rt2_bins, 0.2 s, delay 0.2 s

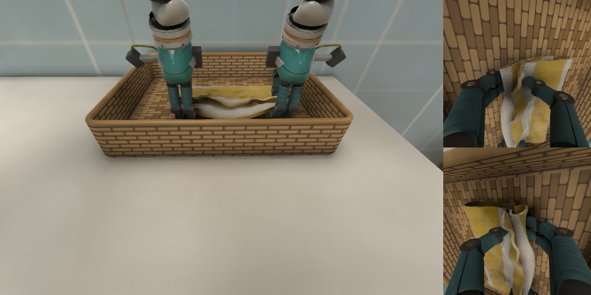R 573 -125 37, 32 -1 -95, -95 -2 -32, 24, tips 0 -21 145, 12 20 146, -12 20 147. L 569 77 37, 30 1 -95, 95 0 30, 24, tips 0 21 146, 12 -20 146, -12 -20 146. Base. Head 0 42. Camera 192 0 248, 74 0 -67, 0 -100 0

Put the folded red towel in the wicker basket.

0 126 128 128 128 131 128 181 128 126 128 128 130 128 128 130 128 126 128 128 128 131 128 181 128 130 128 128 126 128 128 126 128 128 128 128 128 128
